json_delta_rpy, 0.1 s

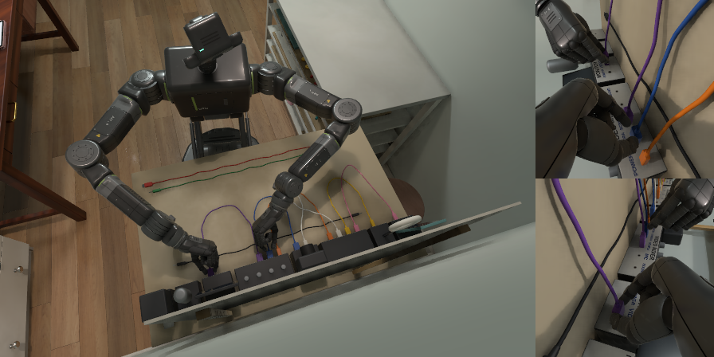R 717 -65 37, 77 11 -63, -14 99 1, 5, tips 18 33 124, 15 62 125, 6 45 63, -10 43 56, -22 42 50. L 672 132 46, 77 11 -62, -14 99 1, 6, tips 15 -32 124, 15 -62 125, 6 -44 74, -10 -40 66, -21 -39 60. Base. Camera 863 45 997, -42 12 -90, 15 99 6

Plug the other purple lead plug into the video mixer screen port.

{"right": {"grip": 0.00}, "left": {"position": {"x": -0.4, "y": -0.4, "z": -3.0}}}
